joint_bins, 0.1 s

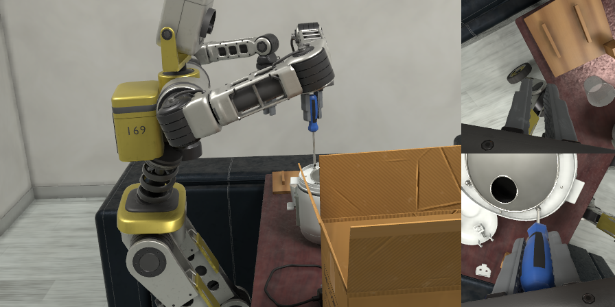R joints 109 8 -88 93 -72 93 -30, 374 42 323, 2 0 -100, -90 -44 -2, 24. L joints 96 96 -87 127 96 -98 74, 290 390 243, -1 0 -100, 69 -73 0, 15. Torso joints 395. Base. Camera 128 -1618 817, 1 94 -33, 100 -4 -7

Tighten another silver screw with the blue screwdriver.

132 127 124 127 132 125 169 0 128 128 128 128 128 128 128 34 128 128 128 128
